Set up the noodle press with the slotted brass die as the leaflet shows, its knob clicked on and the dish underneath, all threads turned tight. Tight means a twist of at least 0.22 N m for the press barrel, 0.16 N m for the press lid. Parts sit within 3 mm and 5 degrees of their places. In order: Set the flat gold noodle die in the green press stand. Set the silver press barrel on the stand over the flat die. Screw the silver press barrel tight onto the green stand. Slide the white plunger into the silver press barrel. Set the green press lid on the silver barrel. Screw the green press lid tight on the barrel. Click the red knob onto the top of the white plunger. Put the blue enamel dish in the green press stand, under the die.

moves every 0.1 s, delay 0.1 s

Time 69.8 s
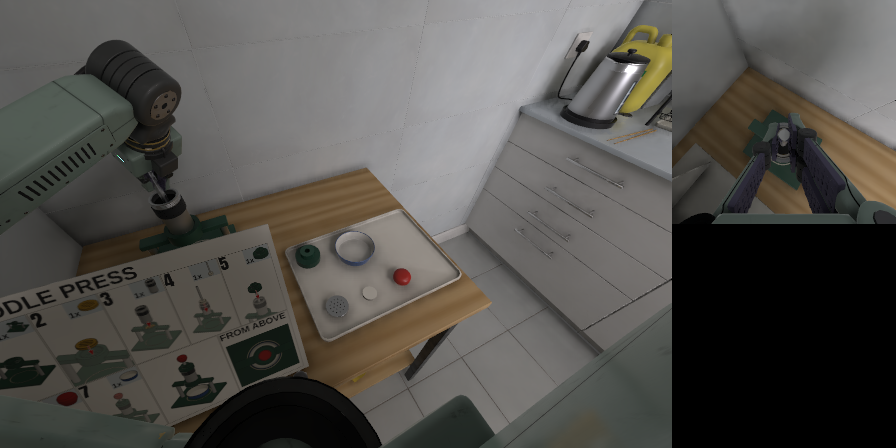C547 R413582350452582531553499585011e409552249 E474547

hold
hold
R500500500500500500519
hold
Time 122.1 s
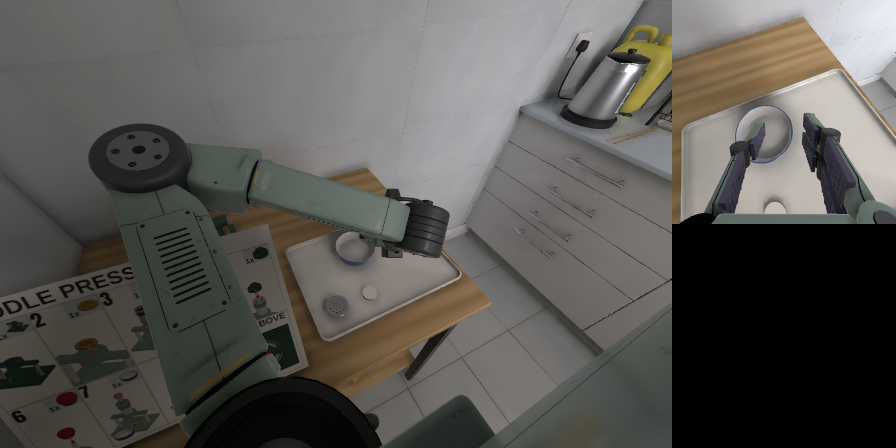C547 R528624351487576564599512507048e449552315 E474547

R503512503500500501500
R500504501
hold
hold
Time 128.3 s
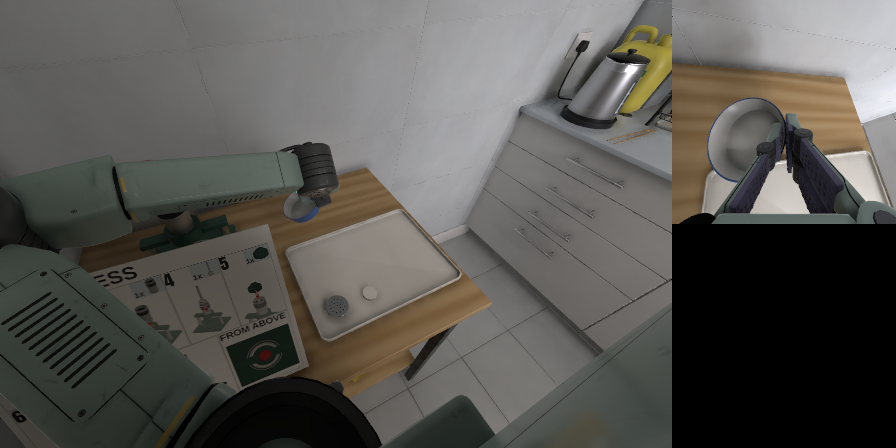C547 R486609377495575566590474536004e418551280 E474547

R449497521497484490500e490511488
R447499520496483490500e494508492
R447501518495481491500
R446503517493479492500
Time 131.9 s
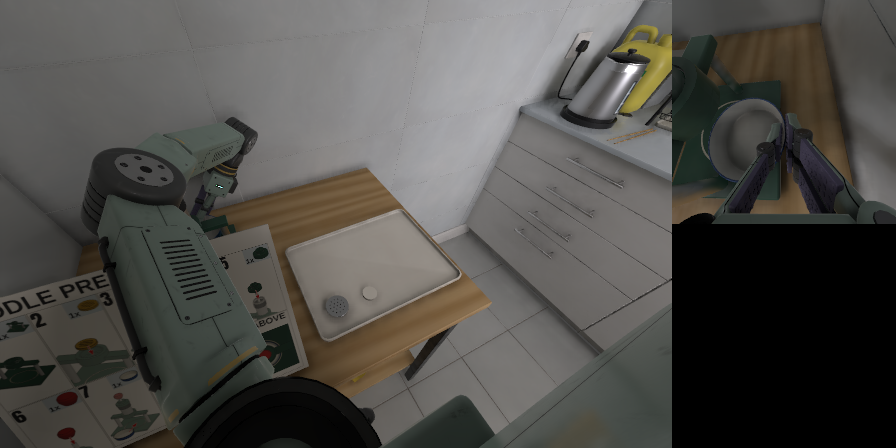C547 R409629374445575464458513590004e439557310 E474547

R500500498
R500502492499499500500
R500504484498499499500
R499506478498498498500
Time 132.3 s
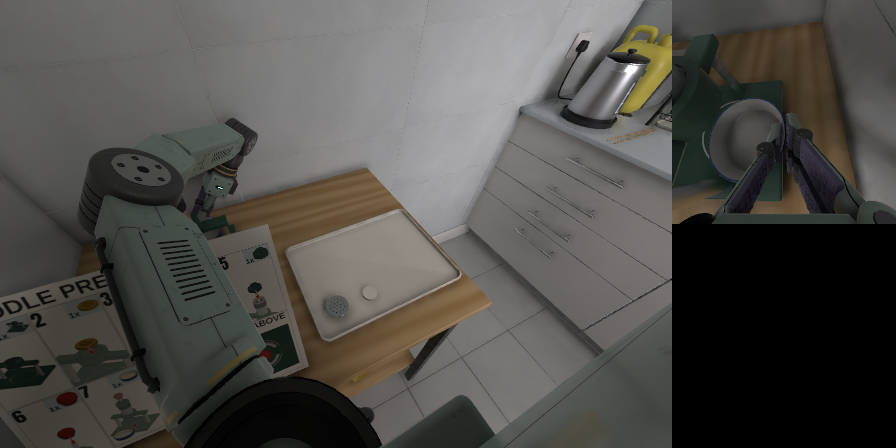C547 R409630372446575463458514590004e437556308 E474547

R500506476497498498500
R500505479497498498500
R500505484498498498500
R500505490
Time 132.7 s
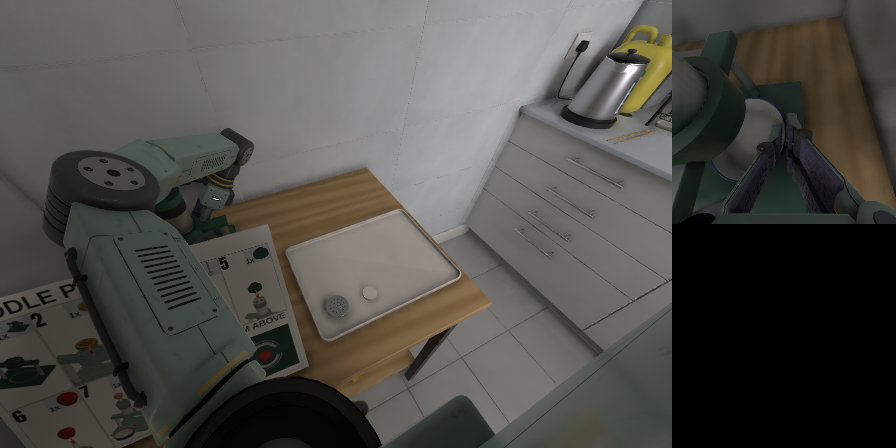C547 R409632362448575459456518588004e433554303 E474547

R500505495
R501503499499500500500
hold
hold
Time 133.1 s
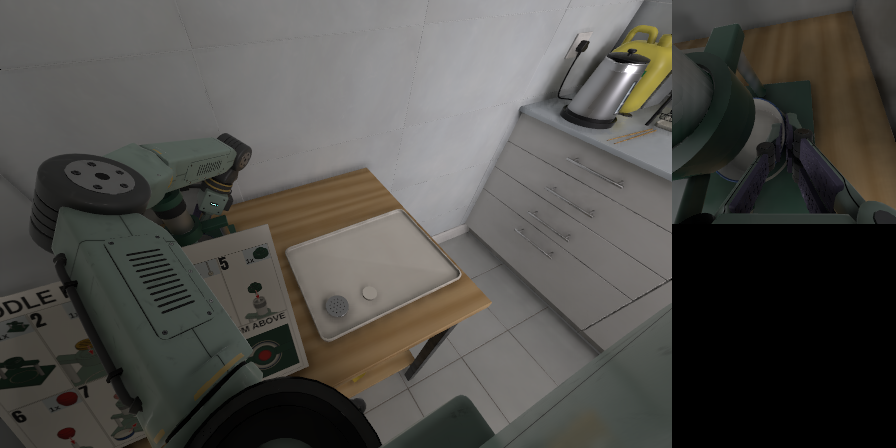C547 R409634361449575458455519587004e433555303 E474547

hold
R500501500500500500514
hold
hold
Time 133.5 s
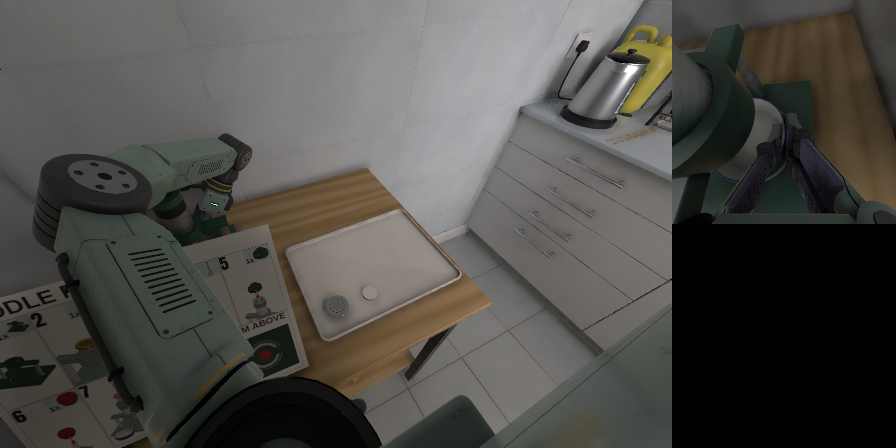C547 R409634361449575458455519587009e433555303 E474547

hold
hold
hold
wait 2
R504494503500500500510
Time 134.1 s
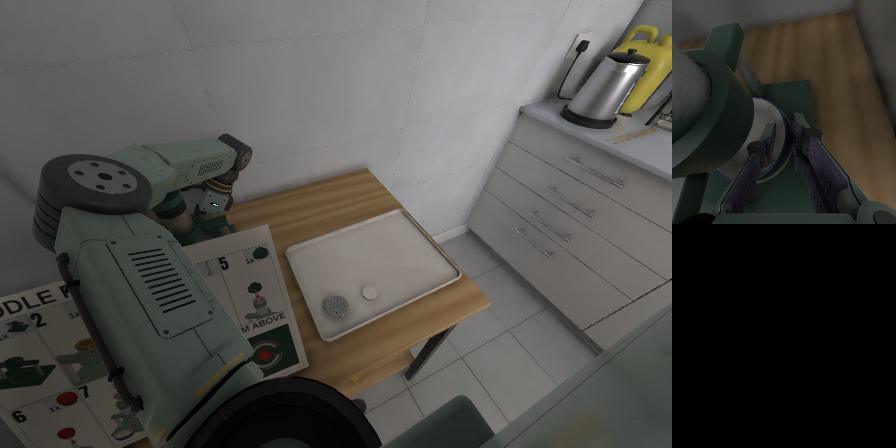C547 R409634361449575458455519587020e433555303 E474547

R509487507
R515478512
R520473516
R529478519500505500500
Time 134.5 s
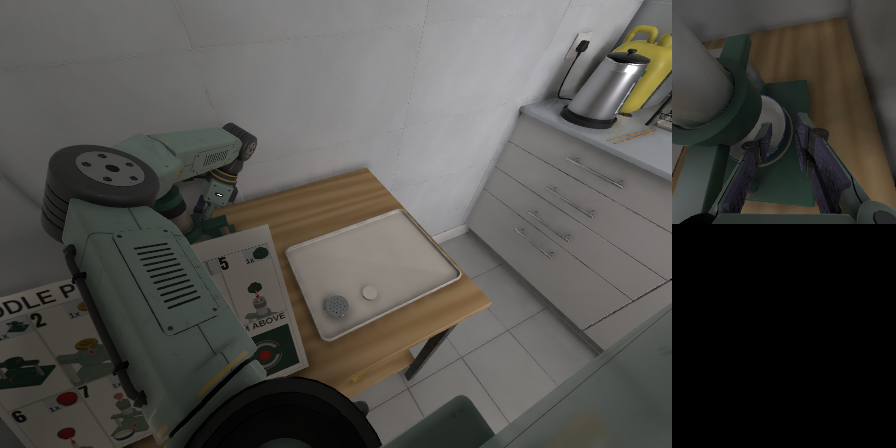C547 R415626365449575458455519587030e437552305 E474547

R538485522500510500500
R543490523500513500500
R542492522500513500500
R542492522500513500500
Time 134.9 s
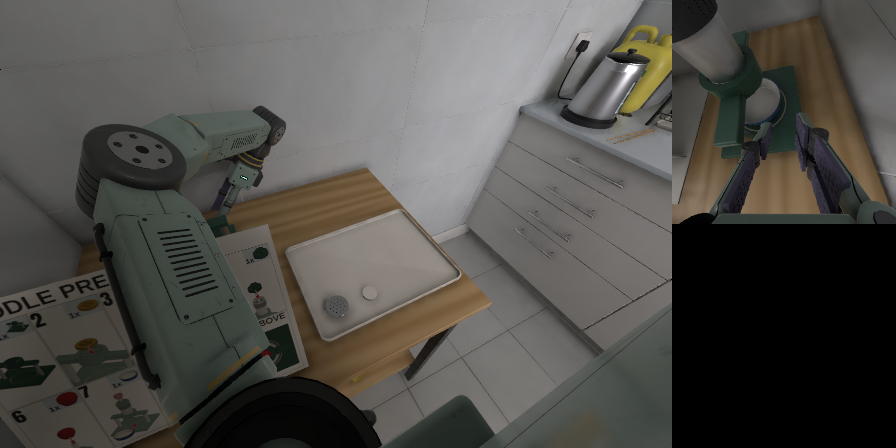C547 R432621375443575467471519594030e445549311 E474547

R542492522500513500500
R537493519500511500500
R527495514500508500500
R515497508500505500500
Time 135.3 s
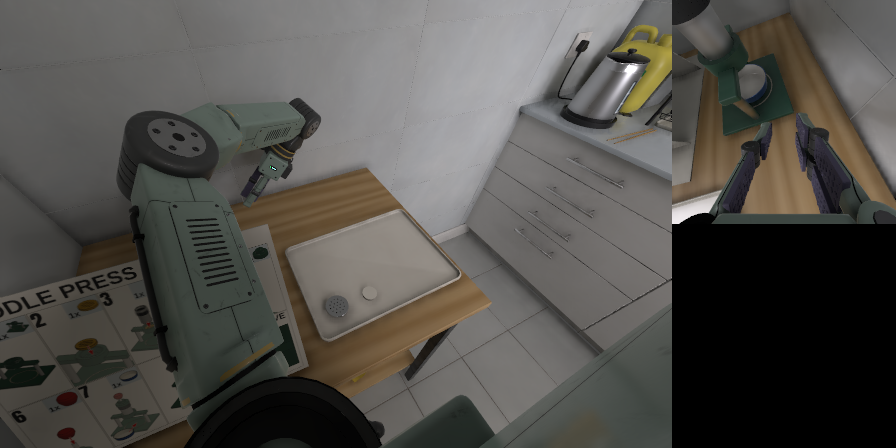C547 R448618383438575477486519597030e453548316 E474547

hold
R500501500
hold
hold
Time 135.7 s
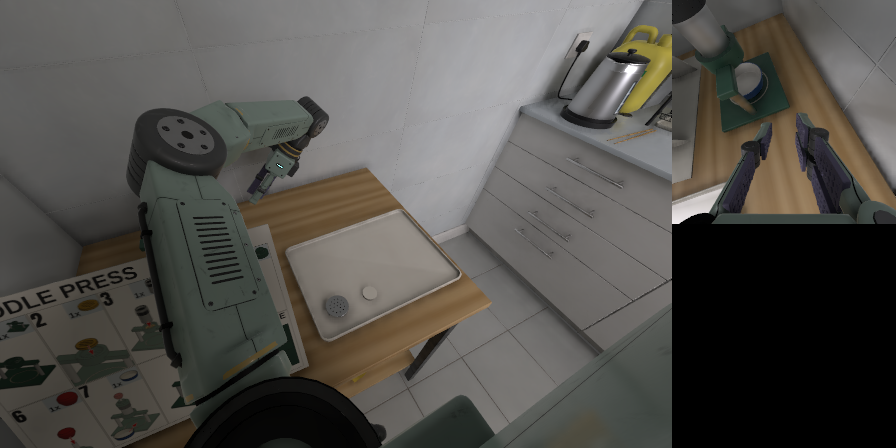C547 R449618383438575478488519597030e454548316 E474547

R500500500
hold
hold
hold
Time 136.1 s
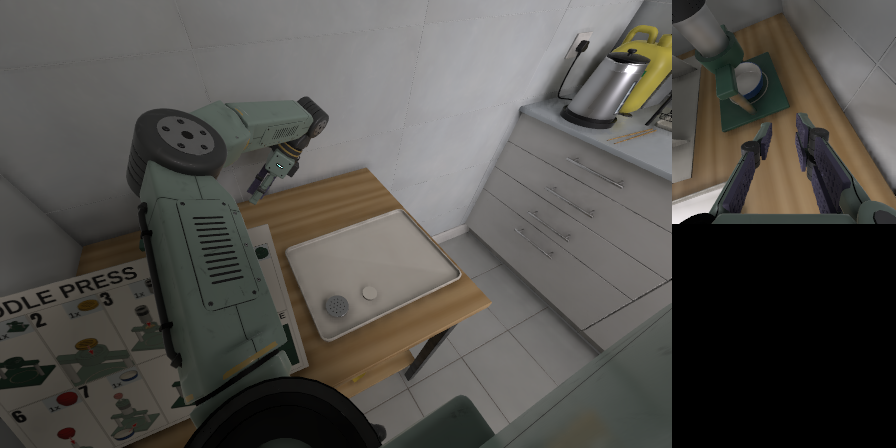C547 R449618383438575478488519597030e454548316 E474547

hold
hold
hold
hold
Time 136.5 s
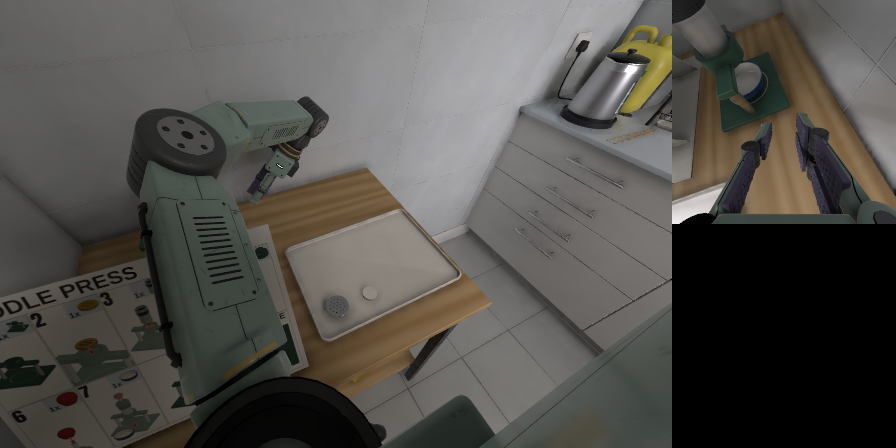C547 R449618383438575478488519597030e454548316 E474547

done
